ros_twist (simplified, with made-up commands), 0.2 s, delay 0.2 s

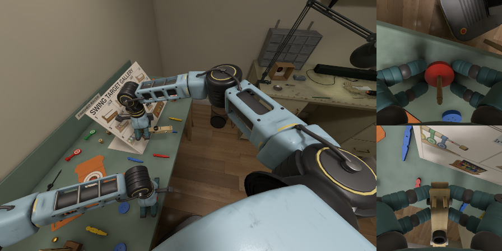R 539 -72 111, 0 0 -100, 91 -41 0, 14, tips 19 -14 109, 19 16 109, -19 17 108, -19 -17 108. L 301 15 -6, -1 0 -100, -88 48 1, 31, tips 19 24 109, 19 -23 109, -19 -23 109, -19 24 109. Base. Head -32 50. Camera 120 -41 616, 54 -34 -77, -53 -85 0

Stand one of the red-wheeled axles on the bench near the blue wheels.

right_twist: {linear: {x: 0.000, y: 0.000, z: 0.000}, angular: {x: 0.00, y: 0.00, z: 0.00}}
right_gripper: {position: 0.011}
right_thumb: {thumb_x: 0.000, thumb_y: 0.000, thumb_z: 0.000}
right_index: {index_x: 0.000, index_y: 0.000, index_z: 0.000}
right_middle: {middle_x: 0.000, middle_y: 0.000, middle_z: 0.000}
right_ring: {ring_x: 0.000, ring_y: 0.000, ring_z: 0.000}
left_twist: {linear: {x: -0.003, y: -0.002, z: 0.038}, angular: {x: 0.00, y: 0.00, z: 0.00}}
left_gripper: {position: 0.039}
left_thumb: {thumb_x: 0.000, thumb_y: 0.000, thumb_z: 0.000}
left_index: {index_x: 0.000, index_y: -0.008, index_z: 0.000}
left_middle: {middle_x: 0.000, middle_y: 0.000, middle_z: 0.000}
left_ring: {ring_x: 0.000, ring_y: 0.000, ring_z: 0.000}
cmd_vel: {linear: {x: 0.000, y: 0.000}, angular: {z: 0.00}}
head: {pan: 0.00, tilt: 0.00}
